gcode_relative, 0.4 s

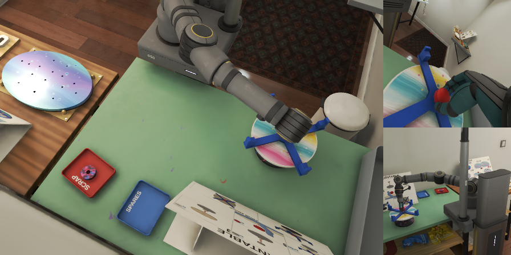R 279 478 118, 0 0 -100, -94 35 0, 28, tips 15 19 104, 18 60 105, 4 58 105. Base. Camera 759 361 851, -44 -18 -88, -42 91 3

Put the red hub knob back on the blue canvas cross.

G91 G1 X-0.3 Y-0.6 Z-2.4 A0.5 B0.0 C-5.5 S12.9
